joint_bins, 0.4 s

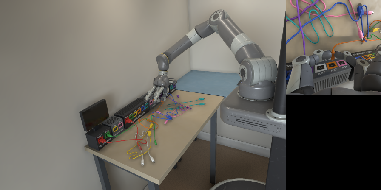R joints 48 58 51 93 -45 61 -104, 632 -43 51, -2 34 -94, -8 94 34, 5, tips 0 -17 157, 30 126 155, 0 12 159, -30 126 155. Torso joints 747. Base. Camera -143 940 653, 63 -67 -40, -76 -64 -13

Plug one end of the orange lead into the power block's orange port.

121 133 126 115 126 134 122 0 128 128 128 128 128 128 128 128 128 128 128 128 128 128 128 128
